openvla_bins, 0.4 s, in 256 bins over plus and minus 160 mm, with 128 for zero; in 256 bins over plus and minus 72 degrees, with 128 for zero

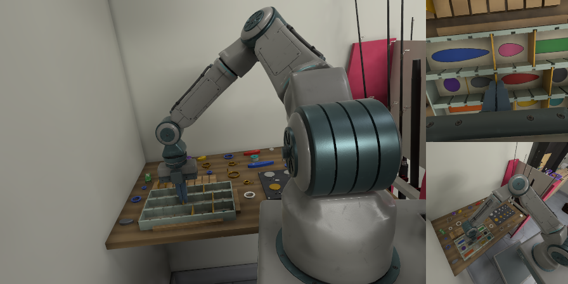R -91 175 844, 13 93 35, 99 -12 -4, 1. Base. Camera 485, -12 -93 -35

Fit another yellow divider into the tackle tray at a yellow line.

129 132 130 128 127 128 30 128 128 128
